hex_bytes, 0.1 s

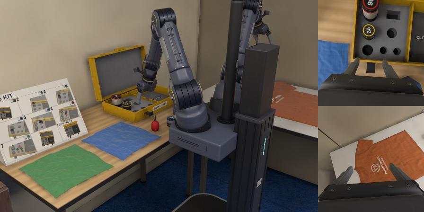R 646 403 2033, 50 82 29, 50 0 -86, 110. L -85 661 1690, -24 95 19, 63 0 78, 69. Base. Camera 778, 0 38 92, 100 0 0

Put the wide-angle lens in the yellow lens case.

8008008008008008000006ED8337BE8117A780C607800800800
